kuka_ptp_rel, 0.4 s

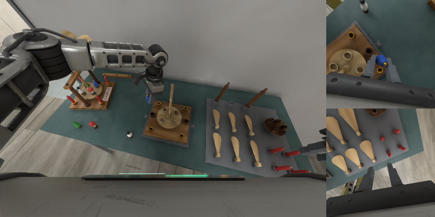R joints 103 129 -103 137 -97 94 -145, 172 -442 994, 0 0 -100, -44 -90 0, 34. L joints 84 13 -102 80 -91 90 4, 435 66 917, -15 22 -97, 90 44 -4, 24. Torso joints 474. Base. Head 0 57. Camera 110 0 1334, 55 0 -84, 0 -100 0

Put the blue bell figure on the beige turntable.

R: PTP_REL {A1 -2.75, A2 2.89, A3 -12.64, A4 -6.42, A5 -9.17, A6 -13.09, A7 -3.54}
L: PTP_REL {A1 -2.12, A2 -12.73, A3 1.20, A4 -13.57, A5 4.05, A6 3.67, A7 14.62}
L: GRIP(14.7)
SET_torso({t1 -1.6})
